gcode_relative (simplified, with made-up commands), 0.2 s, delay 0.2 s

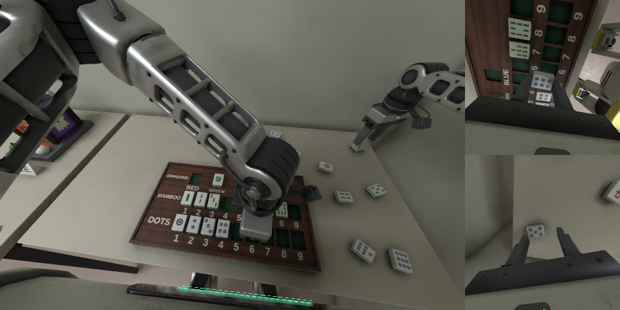R 542 -421 67, 0 0 -100, -36 93 1, 56. L 233 -29 75, 0 0 -100, -99 12 0, 39. Base. Head 5 50. Camera 117 6 443, 64 6 -77, 9 -100 0

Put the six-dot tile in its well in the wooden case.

T1 G91 G1 X0.5 Y-1.3 Z-1.7 A0.0 B-0.1 C-0.5 S55.8
T2 G91 G1 X-1.4 Y-0.2 Z-1.9 A-0.1 B0.2 C0.4 S29.8
